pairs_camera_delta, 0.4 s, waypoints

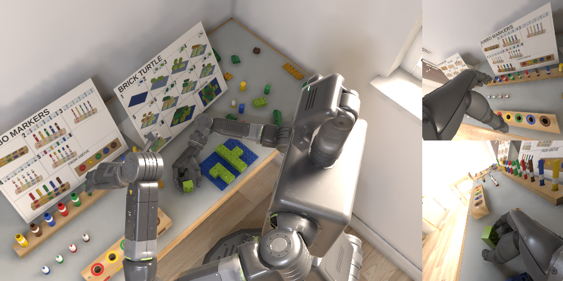R -76 155 1591, 23 97 -3, -96 22 -15, 31, tips 15 15 125, 15 78 125, 7 44 74, -9 41 67, -25 39 63. L -252 121 1236, -4 53 85, 95 29 -14, 96, tips 15 12 123, 21 -106 124, 4 -106 125, -13 -107 122, -28 -104 102. Base. Camera 1455, 4 -53 -85

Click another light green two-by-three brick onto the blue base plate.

R: position x=+1 y=-22 z=-37 rotation rx=-1.2 ry=+0.4 rz=-1.2 thumb thumb_x=+0 thumb_y=+0 thumb_z=+0 index index_x=+0 index_y=+0 index_z=+0 middle middle_x=+0 middle_y=+0 middle_z=+0 ring ring_x=+1 ring_y=+0 ring_z=+0 little little_x=+0 little_y=+0 little_z=-2 | L: position x=-2 y=+0 z=+1
